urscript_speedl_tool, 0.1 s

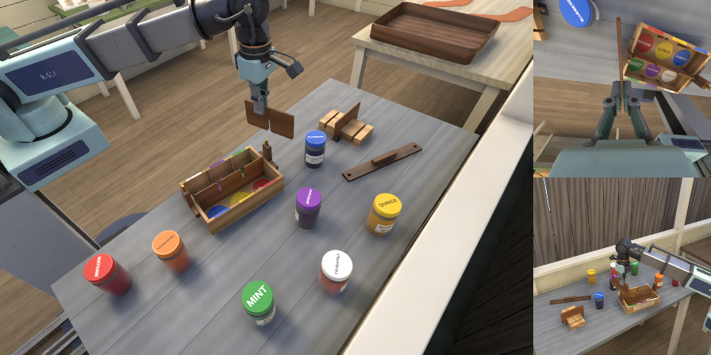R -37 407 572, 0 100 1, -53 0 -85, 3. Base. Camera 621, -4 76 65, 100 6 0

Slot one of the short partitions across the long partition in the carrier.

speedl(in_tool([-0.034, 0.202, 0.024, 0.00, -0.01, 0.82]), a=5)
rq_move(255)
set_base([0.000, 0.000, 0.00])
